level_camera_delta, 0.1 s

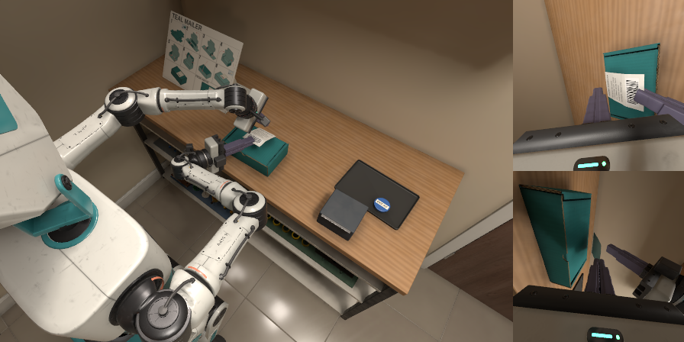R -40 773 650, 82 16 54, 10 -98 14, 0. L 15 752 719, 33 83 45, -49 56 -67, 0. Base. Camera 1701, -2 83 56, 100 2 0

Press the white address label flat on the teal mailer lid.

R501518502500500500499 L500514500 B500500500
